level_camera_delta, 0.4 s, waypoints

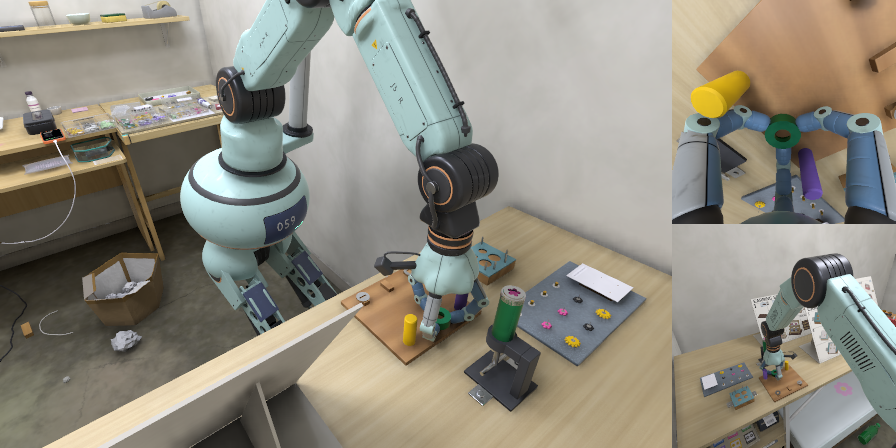R 145 470 446, 1 100 -1, 51 1 86, 31, tips 0 -25 131, 20 11 132, -20 11 132. Base. Camera 478, -2 53 85, 100 4 0

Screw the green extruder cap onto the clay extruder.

R519378470471468485485t500506497i489494494m510495494 B500500500
